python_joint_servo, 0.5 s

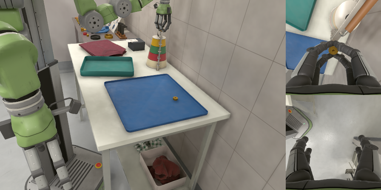R joints 41 -17 89 48 123 153 120, 426 -456 229, 14 1 -99, 74 -66 10, 126, tips 18 -74 147, 18 74 147, -18 74 147, -18 -74 147. L joints 52 12 86 20 112 157 -65, 384 586 285, 2 2 -100, 56 83 3, 0, tips 19 5 146, 18 -5 146, -18 -6 146, -18 5 146. Torso joints 794. Base. Camera 688 -668 602, -26 80 -53, 94 34 6
right.servo_j([0.707, -0.288, 1.557, 0.837, 2.140, 2.662, 2.095])
right.gripper.move(0.126)
right.move_thumb(0.018, -0.074, 0.147)
right.move_index(0.018, 0.074, 0.147)
right.move_middle(-0.018, 0.074, 0.147)
right.move_ring(-0.018, -0.074, 0.147)
left.servo_j([0.910, 0.216, 1.499, 0.346, 1.951, 2.749, -1.129])
left.gripper.move(0.000)
left.move_thumb(0.019, 0.005, 0.146)
left.move_index(0.018, -0.005, 0.146)
left.move_middle(-0.018, -0.006, 0.146)
left.move_ring(-0.018, 0.005, 0.146)
torso.move(0.794)
base.move(0.000, 0.000, 0.000)

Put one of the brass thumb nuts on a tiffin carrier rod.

right.servo_j([0.706, -0.290, 1.552, 0.842, 2.142, 2.659, 2.099])
left.servo_j([0.917, 0.185, 1.450, 0.363, 2.048, 2.638, -1.041])
left.move_thumb(0.019, -0.008, 0.140)
left.move_index(0.018, 0.014, 0.137)
left.move_middle(-0.018, 0.014, 0.136)
left.move_ring(-0.018, -0.014, 0.136)
torso.move(0.796)
